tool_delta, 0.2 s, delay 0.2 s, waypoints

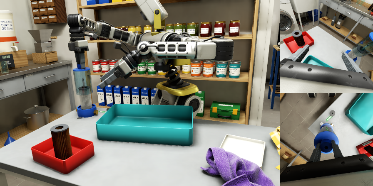R -294 168 1093, 0 100 0, 62 0 -78, 34. L -158 204 886, -83 54 -9, -11 0 99, 109. Base. Camera 421, -1 28 96, 100 5 0

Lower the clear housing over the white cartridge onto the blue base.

R500501535500500500466 L500495498500500500500 B500500500
